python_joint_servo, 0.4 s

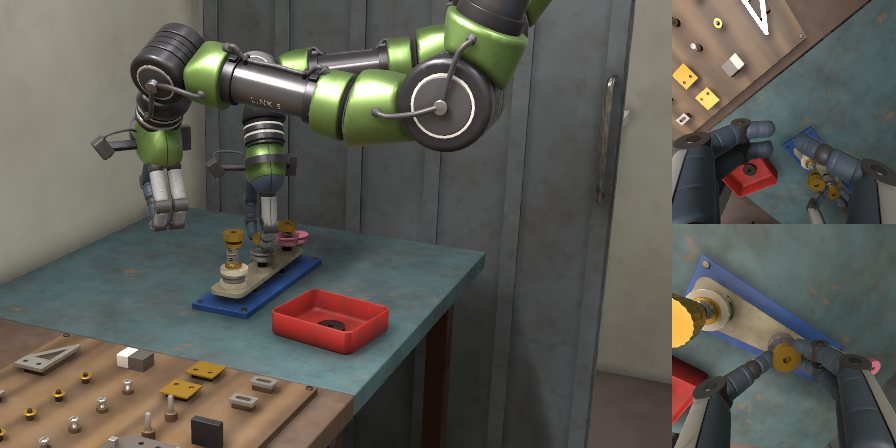R joints -19 25 57 28 -92 69, 566 -26 80, 11 -14 -98, 61 -77 18, 18, tips 0 -17 143, 12 18 145, -12 19 146. L joints 3 13 86 29 -71 131, 600 200 154, 0 0 -100, 73 -68 0, 19, tips 0 19 130, 12 -17 130, -12 -17 131. Torso joints 829. Base. Camera -99 1277 560, 37 -88 -30, -92 -39 2
right.servo_j([-0.328, 0.443, 0.990, 0.487, -1.609, 1.205])
right.gripper.move(0.018)
right.move_thumb(0.000, -0.017, 0.143)
right.move_index(0.012, 0.018, 0.145)
right.move_middle(-0.012, 0.019, 0.146)
left.servo_j([0.055, 0.227, 1.495, 0.509, -1.235, 2.290])
left.gripper.move(0.019)
left.move_thumb(0.000, 0.019, 0.130)
left.move_index(0.012, -0.017, 0.130)
left.move_middle(-0.012, -0.017, 0.131)
torso.move(0.829)
base.move(0.000, 0.000, 0.000)

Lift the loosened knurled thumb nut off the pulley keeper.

right.servo_j([-0.369, 0.521, 0.871, 0.082, -1.906, 0.171])
right.gripper.move(0.003)
right.move_thumb(0.000, 0.021, 0.117)
right.move_index(0.012, -0.015, 0.128)
right.move_middle(-0.012, -0.016, 0.127)
left.servo_j([0.054, 0.229, 1.492, 0.509, -1.234, 2.290])
left.move_middle(-0.012, -0.017, 0.130)
